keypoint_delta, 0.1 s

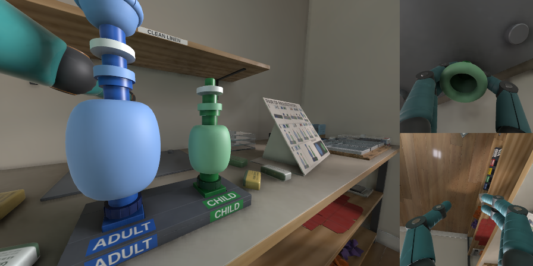R 413 58 147, 0 100 0, -67 0 75, 56, tips 0 -37 146, 12 36 147, -12 36 147. L -317 148 585, 0 100 0, -100 0 3, 22, tips 0 20 144, 12 -19 146, -12 -20 146. Base. Camera 185, 0 11 99, 100 0 0

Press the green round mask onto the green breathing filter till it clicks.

R500500500504500497498500503t500500500i500500500m500500500 L502478498515500500485500500t500467482i500527487m500528487 B500500500
